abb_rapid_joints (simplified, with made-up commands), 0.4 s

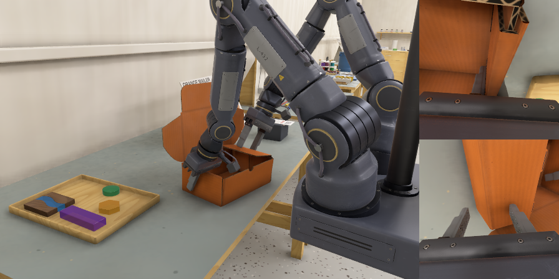R joints -20 34 -24 119 49 22 -36, 440 -114 97, 22 39 -89, 11 90 42, 69. L joints -17 48 -11 119 -127 15 126, 477 126 30, 43 -5 -90, 10 99 0, 10. Torso joints 513. Base. Camera -119 885 462, 56 -78 -29, -81 -59 2
T_ROB_R: MoveAbsJ [-20.4,34.5,-23.8,119.4,48.8,21.8,-35.9], v10, fine, tool0;
T_ROB_R: g_MoveTo 69.5;
T_ROB_L: MoveAbsJ [-17.1,47.6,-11.2,119.0,-126.9,14.8,126.3], v10, fine, tool0;
T_ROB_L: g_MoveTo 9.7;
Set_torso [513.3];
Set_base [0.0,0.0,0.0];

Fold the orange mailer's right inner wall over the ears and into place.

T_ROB_R: MoveAbsJ [-42.8,46.4,-38.1,115.7,40.9,20.6,-15.4], v300, fine, tool0;
T_ROB_R: g_MoveTo 54.5;
T_ROB_L: MoveAbsJ [-16.3,48.0,-10.3,119.0,-127.7,15.8,126.9], v10, fine, tool0;
T_ROB_L: g_MoveTo 8.0;
Set_base [0.0,-0.1,0.0];
